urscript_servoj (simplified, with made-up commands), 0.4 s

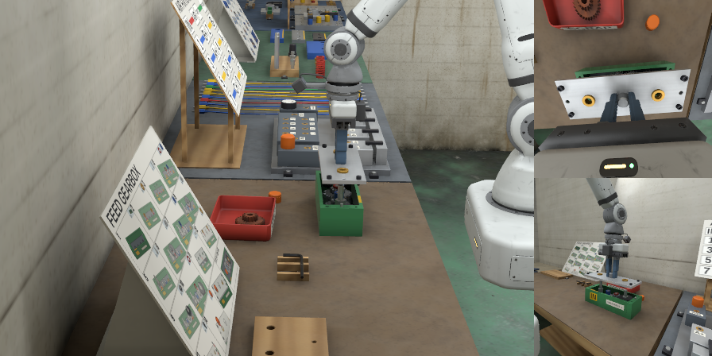R joints 10 11 130 0 39 -15, 429 -64 130, 0 1 -100, 9 -100 -1, 19. Torso joints 525. Base. Camera 408 1660 672, 9 -94 -33, -99 -10 1
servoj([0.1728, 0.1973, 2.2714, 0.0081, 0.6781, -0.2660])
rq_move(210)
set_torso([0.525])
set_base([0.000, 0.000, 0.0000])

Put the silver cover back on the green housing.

servoj([0.1811, 0.2253, 2.2779, 0.0020, 0.6420, -0.2693])
rq_move(255)
